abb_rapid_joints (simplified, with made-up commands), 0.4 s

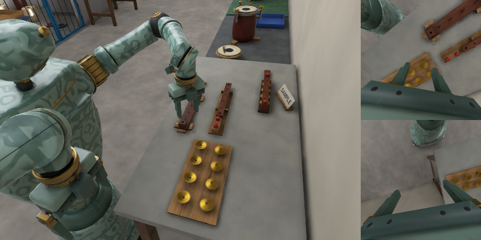R joints 141 45 -99 116 -97 117 -149, 411 -183 271, 0 0 -100, 0 100 0, 110. L joints 132 56 -108 114 143 -109 49, 460 262 177, -1 0 -100, 67 74 -1, 55. Torso joints 233. Base. Camera 706 -316 713, -32 66 -68, 92 37 -7
T_ROB_R: MoveAbsJ [141.3,45.3,-99.0,115.7,-96.8,117.1,-149.4], v10, fine, tool0;
T_ROB_R: g_MoveTo 110.0;
T_ROB_L: MoveAbsJ [131.9,55.9,-108.2,114.4,142.5,-108.9,48.7], v10, fine, tool0;
T_ROB_L: g_MoveTo 55.3;
Set_torso [233.4];
Set_base [0.0,0.0,0.0];

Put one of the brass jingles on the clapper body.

T_ROB_R: MoveAbsJ [141.3,45.0,-99.1,115.6,-96.8,117.2,-149.4], v10, fine, tool0;
T_ROB_L: MoveAbsJ [121.5,52.6,-104.3,109.8,134.6,-105.6,30.4], v150, fine, tool0;
